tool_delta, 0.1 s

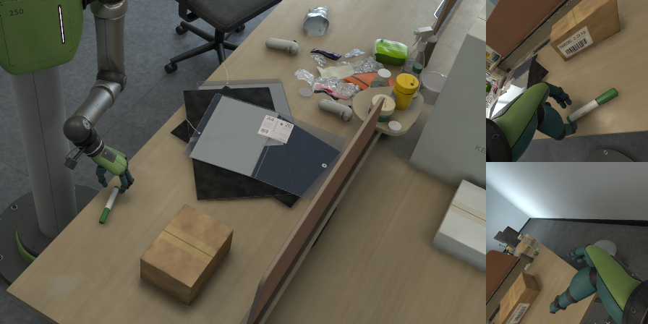R -446 1444 932, 93 32 15, 6 27 -96, 96, tips 15 -12 123, 21 106 124, 4 106 125, -13 107 122, -28 104 102. L -203 1608 1261, -1 100 0, -98 -1 20, 36, tips 15 -21 124, 24 -72 125, 6 -72 125, -10 -40 66, -22 -39 59. Camera 1652, 8 75 65, 99 -11 0

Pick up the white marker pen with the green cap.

R500500500 L500500501500500500501t500500500i500500500m500500500r500500499l500500500
